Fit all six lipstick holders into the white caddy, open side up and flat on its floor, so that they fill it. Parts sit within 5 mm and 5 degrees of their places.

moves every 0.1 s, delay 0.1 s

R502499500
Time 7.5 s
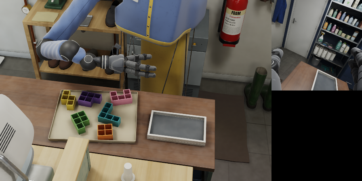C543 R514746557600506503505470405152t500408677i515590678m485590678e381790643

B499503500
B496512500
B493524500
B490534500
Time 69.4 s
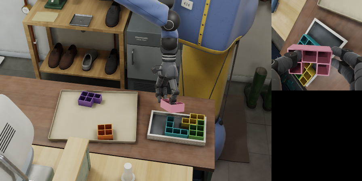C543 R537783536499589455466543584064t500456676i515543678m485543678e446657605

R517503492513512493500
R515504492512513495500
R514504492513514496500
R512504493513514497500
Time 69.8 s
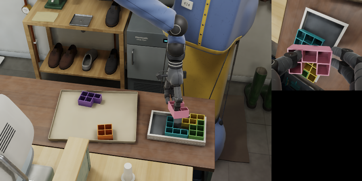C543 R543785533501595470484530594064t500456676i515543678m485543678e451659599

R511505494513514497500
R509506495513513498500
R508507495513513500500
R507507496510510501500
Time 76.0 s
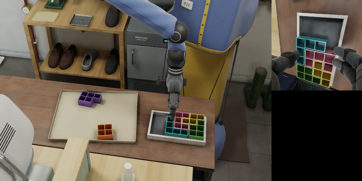C543 R540787528500595469512531594078t500449676i515550678m485549678e452663597

R468491496481498503500
R468493496481498504500e471507527
R467495496482499506500
R464496494483499507500
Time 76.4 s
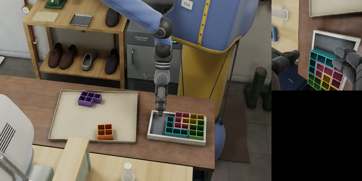C543 R523783525495581441506559581079t500449676i515550678m485549678e436664611

R460498493486499508500
R454500492491500509500e472515528
R451502490497500508500e477509527
R452503490505499507500e482502525
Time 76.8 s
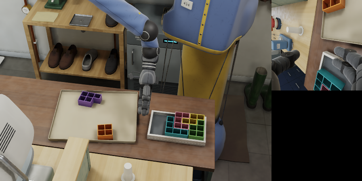C543 R503783521487571431497569572079t500449676i515550678m485549678e426669622

R454503489511499505500e488497520
R459504490515499502500e495494512
R465505491518499500500e499494505
R469505492519499499500
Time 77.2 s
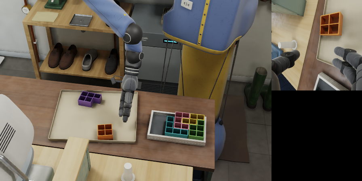C543 R486786517485581444493556583079t500449676i515550678m485549678e423667628

R471506492519499498500
R474507492518498497500
R477509493518498496500
R480509494518498496500
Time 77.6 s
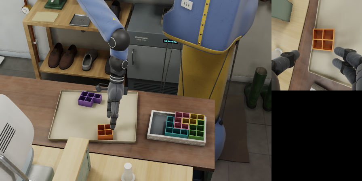C543 R473790514490594468492531595079t500449676i515550678m485549678e425666626

R484509495518498495500
R488510496517498495500
R490511497515498495500
R494509498510499497500
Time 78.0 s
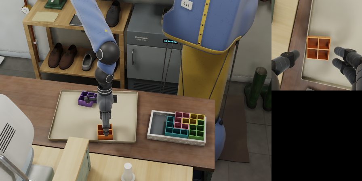C543 R466796513499600496490504599079t500449676i515550678m485549678e432670613

R498506499
R501503501
hold
hold
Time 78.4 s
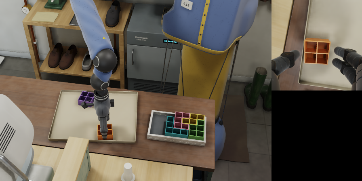C543 R465798513500600500490500600079t500449676i515550678m485549678e434672611

hold
hold
R502502500501500500500
R502505500e504503494
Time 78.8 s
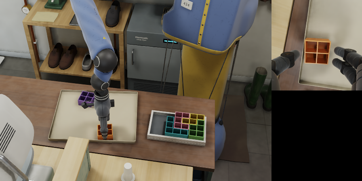C543 R465798513500600500490500600079t500449676i515550678m485549678e434672611

R502507499
R501507500
R501508501
R501507501
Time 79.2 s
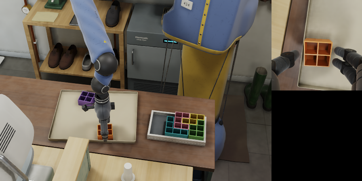C543 R466802512500600501490499600079t500449676i515550678m485549678e435673609

R501504500
R502502500
hold
hold
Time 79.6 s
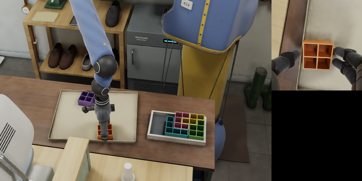C543 R466804512500600501490499600079t500449676i515550678m485549678e434675609

hold
Rt500509500i500492500m500492500
R501498500t500503500i500498500m500498500
Rt500511499i500492499m500492499
Rt500505500i500495500m500495500
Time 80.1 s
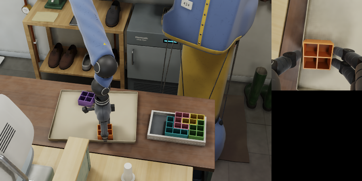C543 R466804512500600501490499600070t500453677i515546678m485546678e434675609

R501498501
Ri500498500m500499500
Rt500511498i500492499m500493499
Rt500520496i500486498m500486498
Rt500521495i500485497m500485497
Ri500484497m500484497
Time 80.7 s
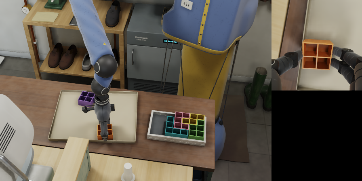C543 R465804512500600501490499600061t500459676i515543678m485542678e434674609

R502497500t500517497i500486498m500486498
R502491500t500515497i500488498m500488498
R502484500t500514497
R502478501i500489498m500489498
R504476501499500501500t500513498i500489499m500489499
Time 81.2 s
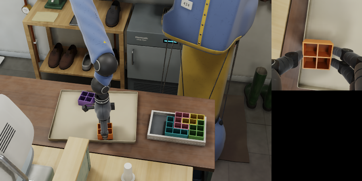C543 R466801512500600500490500600061t500458676i515543678m485542678e434673610

R512477502494501503500
R521479503488503504500i500490499m500490499
R530482505484504505500
R535485506482504504500
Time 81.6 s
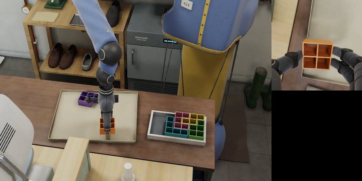C543 R470792513497600491492508599062t500458677i515542678m485542678e432667615

R539487505482503503500t500512498e492496513
R541490505483503502500e496498507
R547492505485504500500e499501500
R549493506489504498500e504503493
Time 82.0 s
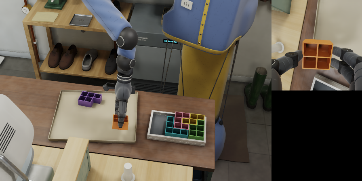C543 R486786514490593466496534594062t500458677i515543678m485542678e429664620

R551495505496503496500e511503484
R551498504504503494500e518502477
R543500501511504493500e522500474
R535502500516504494500
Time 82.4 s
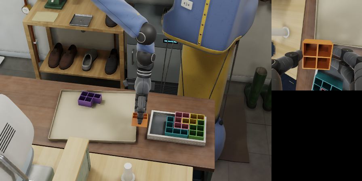C543 R510785516494592462505539592062t500458677i515543678m485542678e438664610

R528502500518503495500
R524504500518503496500
R519506500518504497500
R515508499517504498500
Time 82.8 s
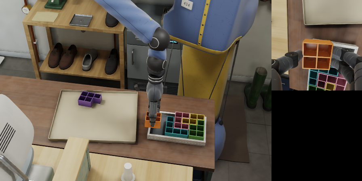C543 R520787517499599484511516598062t500458677i515543678m485542678e446664601

R511508499511502499500
R507506500
R502502501501500500500
R501500502
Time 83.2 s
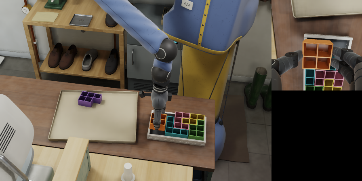C543 R525790517500600500515500599062t500458677i515543678m485542678e454668593

hold
hold
hold
R502500500
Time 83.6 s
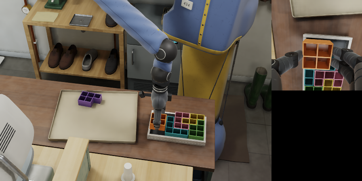C543 R525791517501600501515499599062t500458677i515543678m485542678e454668593

R502503500
R502504500
R502503501
R501501501
